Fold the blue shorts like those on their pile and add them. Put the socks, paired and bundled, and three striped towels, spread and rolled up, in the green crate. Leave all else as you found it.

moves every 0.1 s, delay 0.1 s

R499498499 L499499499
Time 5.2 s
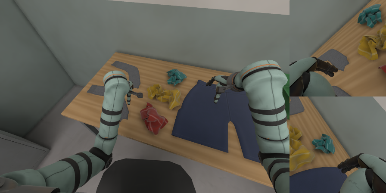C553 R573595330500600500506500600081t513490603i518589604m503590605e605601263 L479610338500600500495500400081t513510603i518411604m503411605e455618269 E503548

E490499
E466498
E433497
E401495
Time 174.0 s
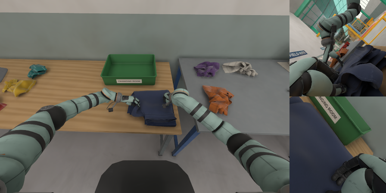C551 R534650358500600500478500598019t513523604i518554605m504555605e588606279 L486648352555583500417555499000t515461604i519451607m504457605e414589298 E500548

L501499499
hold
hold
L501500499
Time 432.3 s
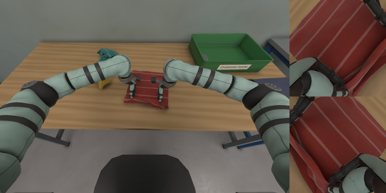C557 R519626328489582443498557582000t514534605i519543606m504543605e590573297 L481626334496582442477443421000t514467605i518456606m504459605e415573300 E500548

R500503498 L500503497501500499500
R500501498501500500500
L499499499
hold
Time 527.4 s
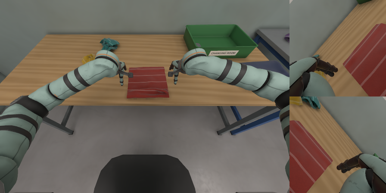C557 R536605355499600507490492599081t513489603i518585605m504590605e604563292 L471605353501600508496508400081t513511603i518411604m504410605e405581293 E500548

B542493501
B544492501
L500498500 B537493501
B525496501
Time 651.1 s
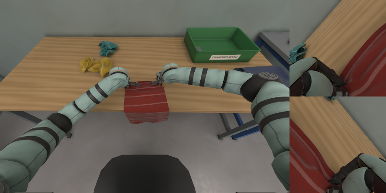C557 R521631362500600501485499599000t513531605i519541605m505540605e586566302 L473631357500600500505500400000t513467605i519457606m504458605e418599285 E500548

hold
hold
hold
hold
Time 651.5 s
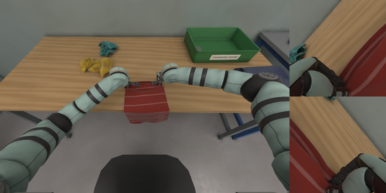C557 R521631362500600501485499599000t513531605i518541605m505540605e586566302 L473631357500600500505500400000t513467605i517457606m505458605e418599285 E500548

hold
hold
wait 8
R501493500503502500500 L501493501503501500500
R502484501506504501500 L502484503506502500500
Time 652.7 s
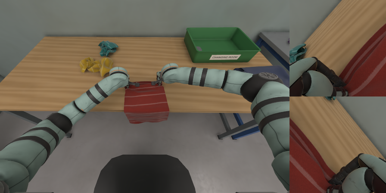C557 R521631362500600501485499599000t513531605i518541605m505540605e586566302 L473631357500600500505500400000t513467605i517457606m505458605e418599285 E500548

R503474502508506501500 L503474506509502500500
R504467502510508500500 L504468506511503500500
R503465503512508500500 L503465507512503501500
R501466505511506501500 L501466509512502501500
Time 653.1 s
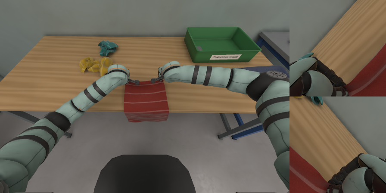C557 R522621363500599512494488599000t513531605i518541605m505540605e589563300 L474621359500599512502512401000t513467605i517457606m505458605e417598285 E500548

R500467508510503501500e501489502 L500467512511502500500e496488508
R500468509510500500500e502487502 L500468513510501499500e496486510
R500468510510499500500 L500469513509501499500
R500468511510499500500 L499468514509501500500
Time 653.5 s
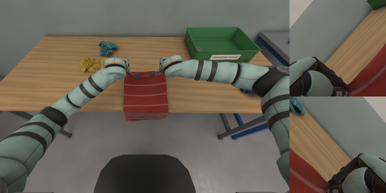C557 R522607367499596528499472596000t513531605i518541605m505540605e590559301 L474607365501596529499529404000t513467605i517457606m505458605e415593289 E500548

R500469512510499500500 L500468514510501500500
R501469513509499500500 L500469514510501500500
R501469514509499500500 L500469516510501500500
R500470515510499501500e498490502 L500470516510501499500
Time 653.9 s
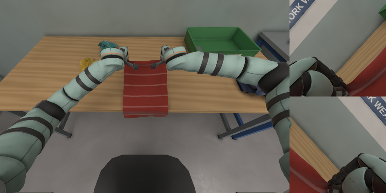C557 R522593373499591542498458591000t513531605i518541605m505540605e591555301 L474593372501591542498542409000t513467605i517457606m505458605e415588292 E500548

R500470515510499501500 L499470516510501499500
R500470515510499500500 L499470517510501500500
R500471516510499500500 L500470517510501500500e501483509
R500471516510499500500 L500470517509501500500
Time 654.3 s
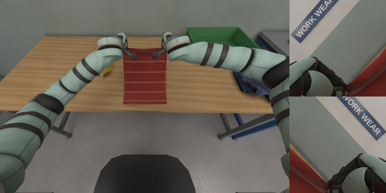C557 R522580381498584554497446584000t513531605i518541605m505540605e590551302 L474580381502584555497555416000t513467605i517457606m505458605e416582296 E500548

R499470516509499501500 L500470517509501499500
R500471516509499501500 L500471517509501499500
R500471517509500500500e492491504 L500471518509501500500
R500471518508500500500 L500471518508501500500
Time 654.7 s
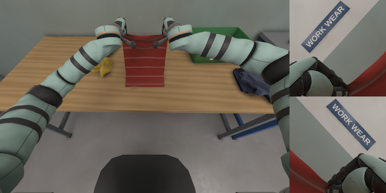C557 R522567389496576565496435576000t513531605i518541605m505540605e589548303 L474567389504576565496565424000t513467605i517457606m505458605e417576300 E500548

R500471519508499501500 L499471518508500499500
R500471519508499501500 L500471519508500499500
R501472519508500500500 L500472519508501499500e508481508
R501472519508500500500 L500472519508501500500e508480507
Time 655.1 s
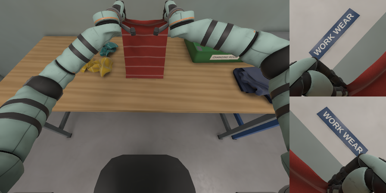C557 R522555398495568573496427568000t513531605i518541605m505539605e585544304 L474555398504568573496574432000t513467605i517457606m505458605e420569303 E500548

R500472520508499501500 L500472519508500500500e512482507
R500474519507499501500 L500474519507500499500
R500479515506500500500 L500480515506501499500
R500485510505500500500 L499486509505501500500
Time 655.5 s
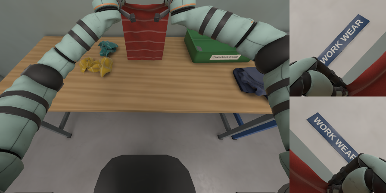C557 R522543408494560580496420559000t513531605i518541605m505539604e579541306 L474543408505559580496581441000t513467605i517457606m505458605e424560306 E500548

R499492504 L499491504
R500496500 L500496500
hold
hold
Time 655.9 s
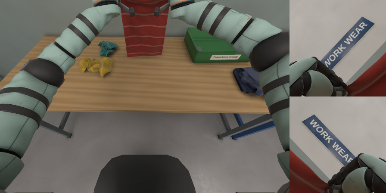C557 R522540412494556582496417556000t513531605i518541605m505539604e576540307 L474539411506556583495583444000t513467605i517457606m505458605e426558307 E500548

hold
hold
hold
hold
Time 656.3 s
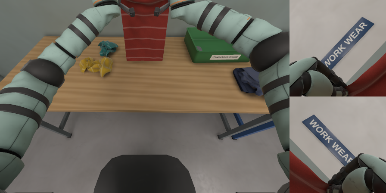C557 R522540412494556583496417556000t513531605i518541605m505539604e576540307 L474539411506556583495583444000t513467605i517457606m505458605e426558307 E500548

hold
R500498497 L500498497
hold
hold
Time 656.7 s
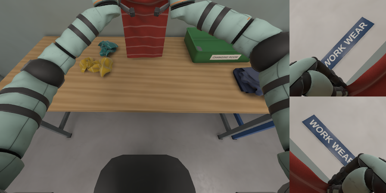C557 R522540411494556583496417556000t513531605i518541605m505539604e576540307 L474539411506556583495583444000t513467605i517457606m505458605e426558307 E500548

hold
hold
hold
hold
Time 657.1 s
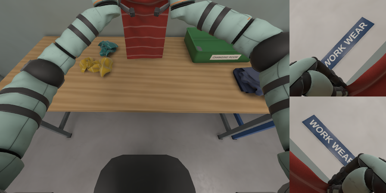C557 R522540411494556583496417556000t513531605i518541605m505539604e576540307 L474539411506556583495583444000t513467605i517457606m505458605e426558307 E500548

hold
hold
hold
hold
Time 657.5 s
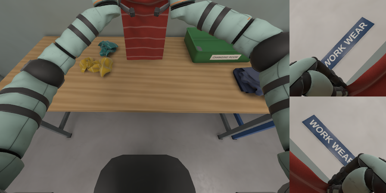C557 R522540411494556583496417556000t513531605i518541605m505539604e576540307 L474539411506556583495583444000t513467605i517457606m505458605e426558307 E500548

hold
hold
hold
hold
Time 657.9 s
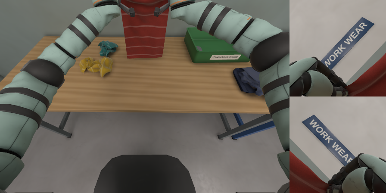C557 R522540411494556583496417556000t513531605i518541605m505539604e576540307 L474539411506556583495583444000t513467605i517457606m505458605e426558307 E500548

hold
hold
R500505495 L499505495499499499500
R500513491499500500500e504505499 L499513492
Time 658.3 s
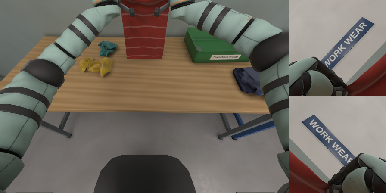C557 R522540411494556583496417556000t513531605i518541605m505539604e576540307 L474539411506556583495583444000t513467605i517457606m505458605e426558307 E500548

R501520487497500500500 L500521489498500500500
R501524484496500500500 L500525485496500500500
R500525481495500500500 L500525481494500500500
R500523478493500500500 L500523478493500501500e489513494
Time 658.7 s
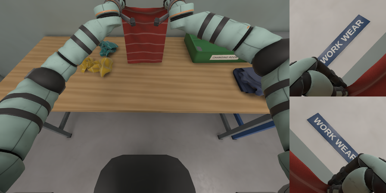C557 R523549406494559580496419559000t513531605i518541605m505539604e581544305 L474549407506559581497581441000t513467605i517457606m505458605e423565305 E500548

R499521476493500499500 L500521477493500501500
R500520475493500499500e510504496 L499520476493500500500
R500520475492500500500e510502496 L500519474493500500500
R500519474492500500500 L500519473492500501500
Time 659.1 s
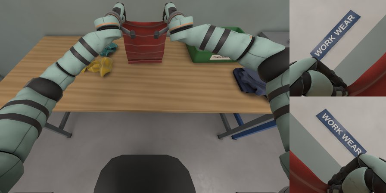C557 R522559396495567574495425567000t513531605i518541605m505539604e586547303 L474559397505567574496574433000t513467605i517457606m505458605e418572301 E500548

R500518474493500499500 L500519474492500501500
R500518474493500499500 L500517474493500501500
R499518474493500499500m499492496 L500518474493500501500e494511492
R499519474492500500500 L500519474492500500500e494510492
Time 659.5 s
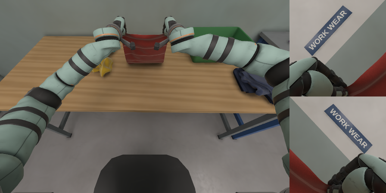C557 R523568385495574567495433574000t513531605i518541605m505539604e591549301 L474568385505575566495567426000t513467605i517457606m505458605e415579297 E500548

R500519475491501500500 L500520475491500500500
R500520476490501499500 L500520476490500501500
R500520477490500499500e503501498 L500520476490499501500
R500521476490500499500e503501498 L501520476490499501500
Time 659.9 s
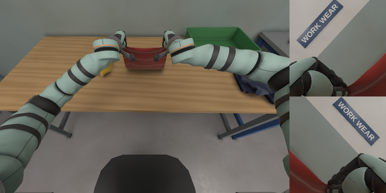C557 R522578374496582557495443582000t513531605i518541605m506539605e594552300 L474578374504582556495557418000t513467605i517457606m505458605e412584294 E500548

R500520476490501499500e502504499 L500520476490500501500
R499521476489501499500e501505499 L500521476490500501500
R499521476489500499500e501505499 L500521477490499501500
R499520476490500499500e500505499 L500520477490499500500
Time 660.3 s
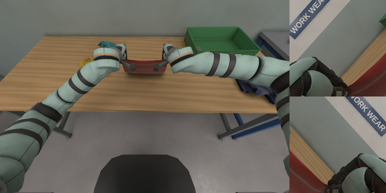C557 R522588364497590543495457590000t513531605i518541605m506539605e596554298 L474588363503590544495544410000t513467605i517457606m505458605e412590290 E500548

R500520476490500500500e502506498 L501520476489500500500
R500519476490500500500e501505498 L501519475489500501500
R500519475489501499500 L500520475489499501500
R500519475489501499500 L500519475489499501500
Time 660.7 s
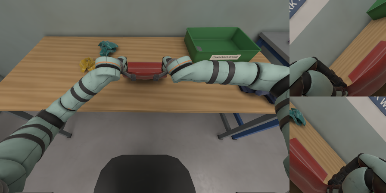C557 R522597354497595531495469595000t513531605i518541605m506539605e597556297 L474597354503595531495531405000t513467605i517457606m505458605e413595286 E500548

R500519475488501499500 L500518475488500501500
R499518474487500499500 L500518474488500501500
R499517474487500500500 L500518474487499501500
R500517474487501499500 L500517474487499501500e506509493
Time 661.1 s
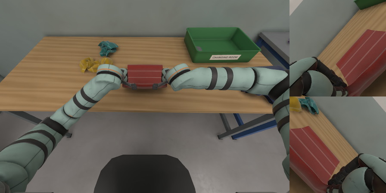C557 R522607341499599512495488599000t514531605i518541605m506539605e597558297 L474607341501599512496512401000t513466605i517456606m505457605e415601281 E500548

R500517476486501499500 L500516476486499501500e506508495
R499515479485501499500 L500515479485499500500e507507496
R500510484487500500500 L501511484487500500500
R500505489491500500500 L500505490491500501500
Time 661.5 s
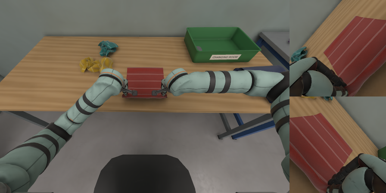C557 R522615330500600491497509600000t514532605i519542605m506539605e596560297 L474615330501600491497491400000t513466605i517456606m505457605e417605278 E500548

R500502494 L500501494495500501500
hold
hold
hold
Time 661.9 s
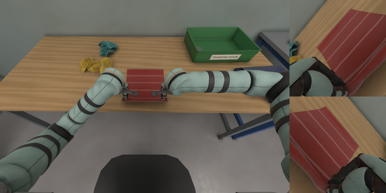C557 R522617327500599483497517599000t514532605i519542605m506539605e596560297 L475617327499598483497483402000t513466605i517456606m505457605e419606278 E500548

hold
hold
R500499500 L500499500
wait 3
R500499501496500500500 L499499501496500500500
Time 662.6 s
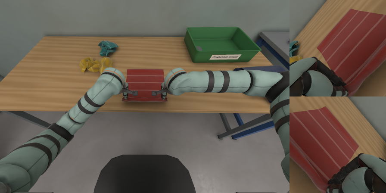C557 R522617328500599483497517599000t514532605i519542605m506539605e596560297 L475617328499598483497483402000t513466605i517456606m505457605e419606278 E500548

R500499504491500499500 L499500504492500500500
R499500507487499499500 L499500506488500500500e501486515
R499501508485499499500 L499501508485500500500e496478521
R500501509484500499500 L499502509484500501500e496474523
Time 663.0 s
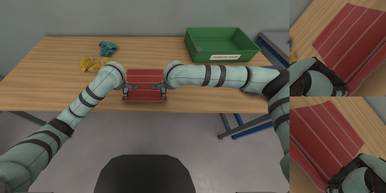C557 R522618330501595468496532595000t514532605i519542605m506540605e594559299 L474618330499595469497469405000t513466605i517456606m505457605e419603282 E500548

R500502509484500500500 L499502510484500501500e499476522
R500505510484500500500 L499504511484500500500e505482518
R500508511484500499500 L500507510485500500500e512488513
R500509510486500499500 L500509509486500500500
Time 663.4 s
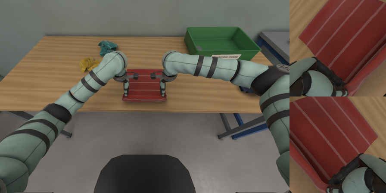C557 R522619333502586448497552585000t514532605i519542605m506540605e589559301 L474619333498586448497448414000t513466605i517456606m505457605e419592291 E500548

R500511508488500500500 L500510508487500500500
R500513506490500500500 L500512506490500500500
R500513505492500499500 L500512505493500500500
R500510503495500499500 L500510503495500500500
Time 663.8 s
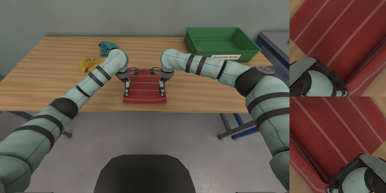C557 R522625337503573432497568573000t514532605i519542606m506540605e580562304 L474625337498573432497432427000t513466605i517456606m505457605e425589295 E500548

R500506501497500500500 L500506501497500500500
R500502500 L500502499
hold
hold
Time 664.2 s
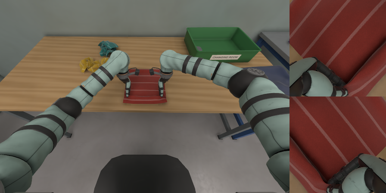C557 R522628338503569427497573569000t514532605i519542606m506540605e577565304 L474628338498569428497428431000t513466605i517456606m505457605e428589295 E500548

hold
R499498499508500500500t502525488i497482491m498492496 L500499500508501500500
R498497499515500501500t501516493i498491496m497499498 L500499501515501499500t501484493i500510496m499501498
R499496499517499501500t499496499i499510501m498514501 L500498500517501499500t500505499i500492500m499487500e494516487
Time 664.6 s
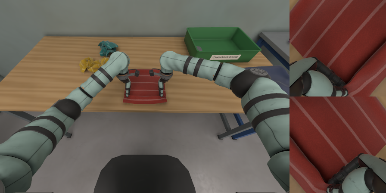C557 R522628338503575434497567575000t514532605i518542606m505539605e578565304 L474629338498575434496434425000t513466605i517456606m505457605e427591294 E500548

R500498499517499501500t499482500i500521500m499527502 L500498499516501499500t499520499i500481500m499482500
R500499500516499501500t500479500i500522500m500524501 L501498500515501499500t499523500i499479499m499483500
R499499501514499501500i500518499m500516499 L501499501514501500500m499486500
R499499501513499501500t500492500i500507499m500505499 L500499501514501500500t500509500
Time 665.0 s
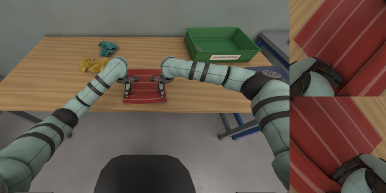C557 R522628340502589454495546589033t513517605i518562606m503563606e585564302 L474629340498589454495454411030t512483605i518440606m504440605e424597288 E500548

R500499501513499501500t500498500 L500499501513501499500t500502500i500494500
R500500501512499501500 L500499501512501499500i500495500
R499500501511499501500 L500499501511501499500
R500500501511500500500 L500500501510501500500i500499500
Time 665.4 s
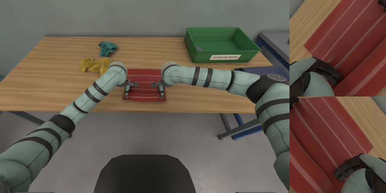C557 R522629341502596472493528596041t513513605i518566605m503566605e589566300 L475629341498596472493472404041t512487605i518433605m503434605e420601284 E500548

R500500501510500500500 L500500501510500500500i500502500
R499500501509499501500 L500500501509500499500
R499500502508499501500 L500499501508501499500
R500500501507500500500 L500500500507501500500
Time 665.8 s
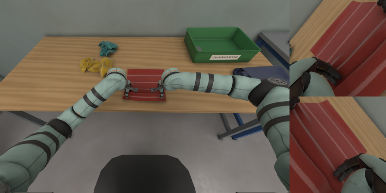C557 R521630343501599486492514599041t513513605i518566605m503566605e591568298 L475630343499599486492486401041t512487605i518434605m503434605e418603281 E500548

R500500500506500500500 L500500500506500500500
R500500499504500500500
L500499499501500500500
hold
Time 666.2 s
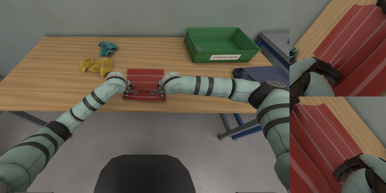C557 R521630343501600493492507599041t513513605i518566605m503566605e592570297 L475630344499600493492493401040t512487605i518434605m503434605e416604279 E500548

hold
R497496499 L502496500
R495493500500499501500 L504494500500501500500
R493492501 L506492500
R491492501501499500500 L509491501501501499500
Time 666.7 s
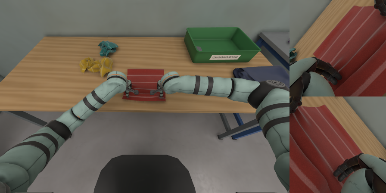C557 R520629343501600494491507599041t513513605i518566605m503566605e592570297 L476629344499600493491493401040t512487605i518434605m503434605e417604279 E500548

R490493501501498500500 L510493503501502499500
R491494502501497500500 L509495505501503500500
R494500502 L505501505
R498506501 L501506505
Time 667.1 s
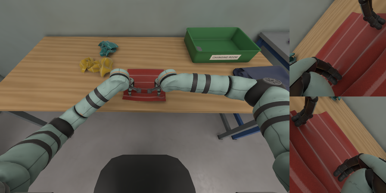C557 R516627345501600495488505599041t513513605i518566605m503566605e589569299 L480627345499600494488494401040t512487605i518434605m503434605e420603282 E500548

R500507501 L500507503
R500504500 L500504501
R500502499 L500502500
hold
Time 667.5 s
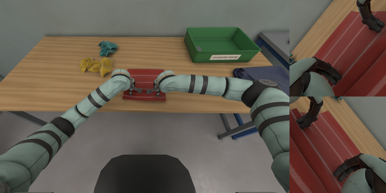C557 R516630345501600495488505599041t513513605i518566605m503566605e588571299 L480630347499600494488494401040t512487605i518434605m503434605e420603282 E500548

hold
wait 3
R500499499 L500499499
L500500499
R500499499
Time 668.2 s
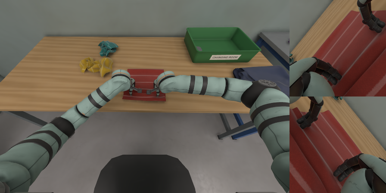C557 R516630345501600495488505599041t513513605i518566605m503566605e588571299 L480630347499600494488494401040t512487605i518434605m503434605e420603282 E500548

R500499499
hold
R500499499
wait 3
R500499499
L500499499
R500499499 L500500499
R500499499
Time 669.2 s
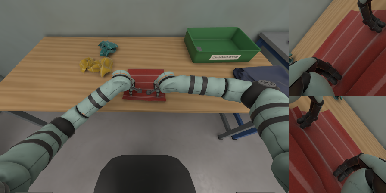C557 R516631345501600495488505599041t513513605i518566605m503566605e588571299 L480631347499600495488494401040t512487605i517434605m503434605e420603282 E500548

hold
R500499499
hold
Lm500500501
hold
L500499498
R500499498 L500499497m501500500
R500499496 L500500496
R500499493 L500500493
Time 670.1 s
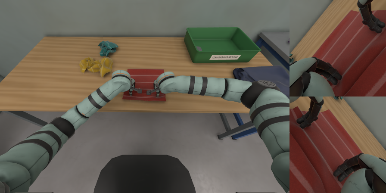C557 R516631345501600495488505599041t513513605i518566605m503566605e588571299 L480631347499600495488495401040t512487605i518434605m503434606e420603282 E500548

R500499491 L500499490
R500499489 L499499487500500500500
R500500487 L499499485m500501500
R500500485 L500499483
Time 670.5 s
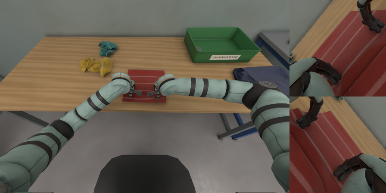C557 R516631342501600495488505599041t513513605i518566605m503566605e589572298 L480631343499600495487495401040t512487605i518434605m504434605e419605279 E500548

R500499484 L500499482m499501500
R500500484 L500499483
R500500484m500500499 L500499483
R500500484 L500499483
